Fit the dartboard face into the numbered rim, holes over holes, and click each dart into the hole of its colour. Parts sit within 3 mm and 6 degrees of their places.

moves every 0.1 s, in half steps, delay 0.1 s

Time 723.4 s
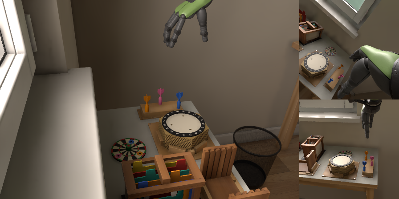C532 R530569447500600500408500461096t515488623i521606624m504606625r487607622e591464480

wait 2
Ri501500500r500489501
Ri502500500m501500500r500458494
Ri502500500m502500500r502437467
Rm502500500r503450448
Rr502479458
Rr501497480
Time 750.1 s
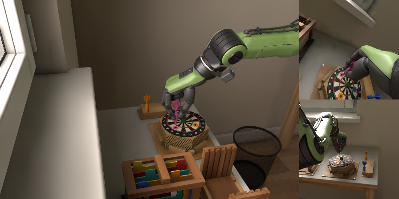C532 R521607405500600500401500512001t515538624i525556625m506553624r490543556e614555431

R500500500
hold
hold
R502504500496504501500
R502510500492508502500
R502512502492510502500
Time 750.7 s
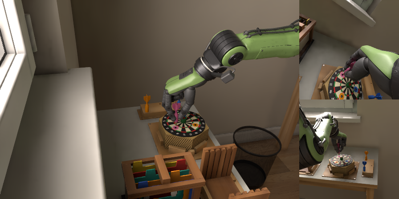C532 R521608405499600497401499514001t515538624i525556625m506553624r490543556e614555431

R501510504492510502500
R496506509494510501500
R491502516498510500500
R486500521500508500500i497489495m500495498
R487498525500510500500
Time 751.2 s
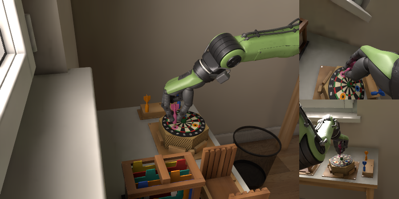C532 R519609408498600493403499523001t515538624i525556625m506553624r490543556e613554432

R491498526500510500500
R496500528500510500500
R500500529500510500500
R504500530500508500500
R510500528500508500500
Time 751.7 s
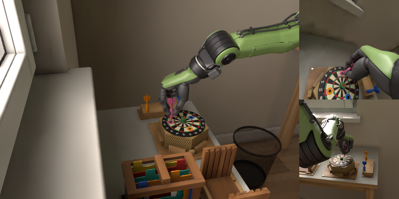C532 R518609415497600493405499531001t515538624i525555625m506554625r490543556e612552437

R514500526500506500500
R517500523500504500500
R521498520500504500500
R524500515
R525500511
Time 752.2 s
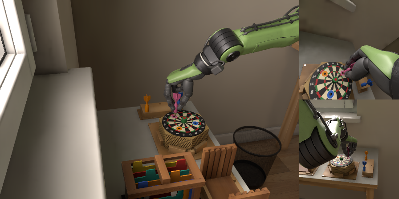C532 R523609421497600493407499536001t515538624i525555625m506553625r490543556e616549443

R524500507500498500500
R523500503t503516494i496488496
R521500502500496500500
R516500499
R510500498
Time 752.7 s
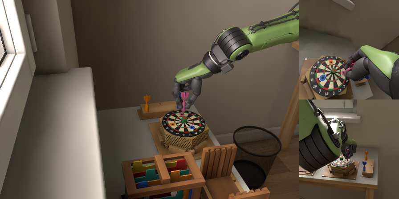C532 R529609422497600493406499533001t516538624i524556626m506553625r490543556e620547447

hold
hold
hold
R500502500502500498500
R498504498
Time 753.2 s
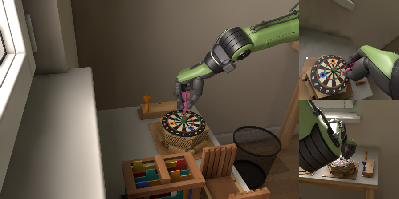C532 R529609422497600494406500533001t516538624i523556626m506553625r490543556e620547447

R496508499503500495500
R496510499503500495500
R498510498503502493500
R498510498503500493500
R498512498
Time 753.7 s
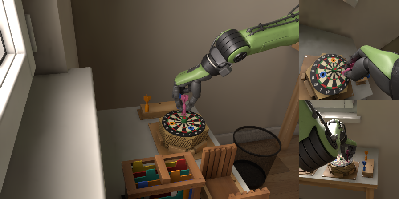C532 R528611422501600496406503534001t516538624i523556626m506553625r490543556e619548444

R500512500
R500512500500498500500
R502514500
R500500500t501516494m500497499
hold
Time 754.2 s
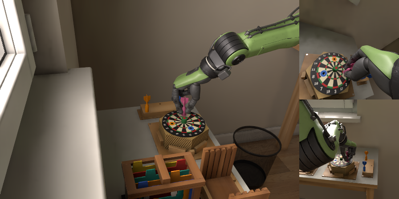C532 R528613421502600497406503533001t516538624i523556626m506553625r490543556e618549443

hold
hold
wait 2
Rt501514495i498490496m500498499
Rt500506498i499496498m500499499
R502502500t500499500i500501500m500501500
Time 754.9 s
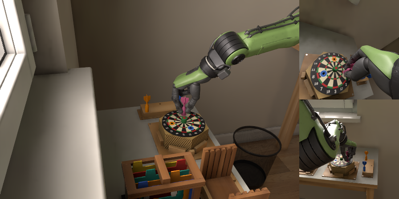C532 R528613421502600497406503533001t516538624i524556626m506552625r490543556e618549443

Rt500498500i500502500m500502500
Rt500497500i500503500m500503500
R500500500t500496500i499503500m500504500
Rt500490500i500510500m500514501r500499504
Rt500490500i500511499m500516501r500498506
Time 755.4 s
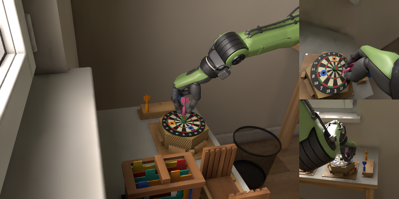C532 R528613422502600497406503533008t516534624i524560626m506555624r490543556e618549443

Ri500507499m500511500r500498508
Rt499497500m500503500
Rr500500504
R500488500500504498500r500500502
R500474500500508498500
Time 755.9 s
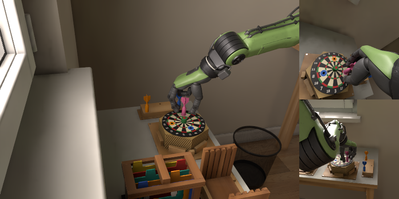C532 R528613422502600497406503533030t515524624i523570625m506569625r490540565e618549443

R500460500500510500500
R500452500500512500500
R500454500500514500500
R499464504500512500500
R499476515500514500500
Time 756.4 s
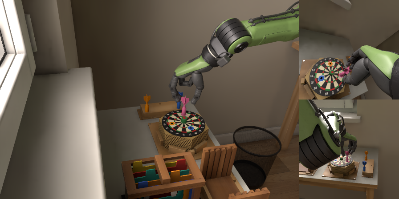C532 R528602422502600496410503543030t515524624i523570625m506569625r490540566e616547446

R499484525502518500500
R500490539502524500500
R498492549502528502500
R499496553502532502500
R499500551502534500500
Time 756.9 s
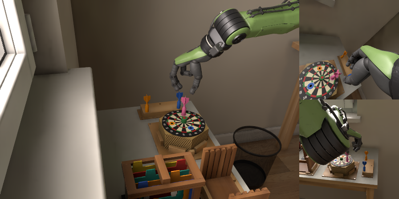C532 R528599431501600497421502561030t515524624i523570625m506569625r490540566e613543452

R496504550502532500500
R498508546502528500500
R499516541502518502500
R500526537
R499532525502490500500
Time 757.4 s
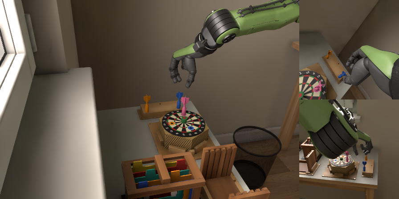C532 R527601442500600498437501577030t515524624i523570625m506569625r490540566e611542454

R501534512502476500500
R501536504502470500500
R500536502500468502500
R500540500500470502500
R502544500500472500500
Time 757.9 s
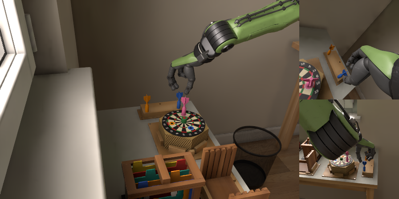C532 R527611446500600500421500561030t515524624i523570625m506569625r490540566e614541455

R500542500500478500500
R500540500500482500500
R500534500500488500500
R500528500500490500500
R500516500
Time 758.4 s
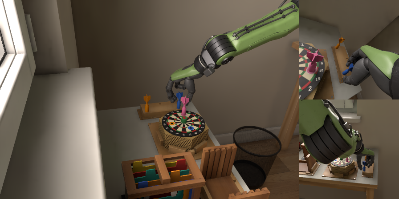C532 R527622446500600500412500547030t515524624i523570625m506569625r490540566e615544451

hold
hold
Rt500502500i500499500m501498500
Rt500505500i500496500m500496500
Rm500496500
Rt500504500i500496500m500495500
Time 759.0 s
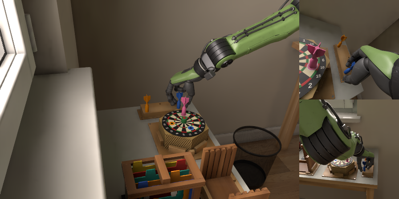C532 R527623446500600500411500546023t515528624i523567625m506566625r490540566e615544451

Rt500504500i500496500m500496500
Rt500504500i500496500m500495500
Rt500504500i500496500m500495500
Rt500504500i500496500m500495500
Rt500504500i500496500m500495500
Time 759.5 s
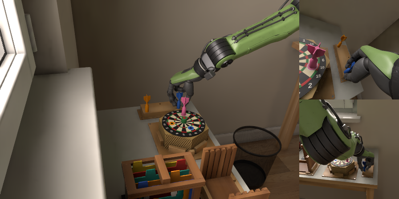C532 R527623446500600500411500546010t515534624i523561625m506558625r490540566e615544451

Rt500504500i500496500m500495500
Rt500504500i500496500m500495500
Rt500501500i501500500m500497500
Rt500507498i500498499m500498499
Rt501513495i499495498m500496497r500500497
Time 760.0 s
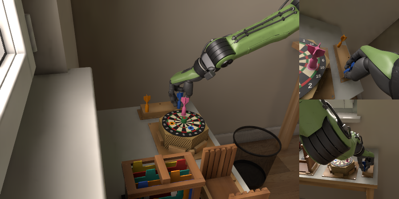C532 R527623446500600500411500546005t515536625i524558625m506554626r490540566e615544451

Rt501513495i498494498m500495497
R500488500500504500500i498493497r500500497
R500474498500508500500i498492498r500500497
R500456498500514500500
R500444498500522500500t501511496i499491497r500500497
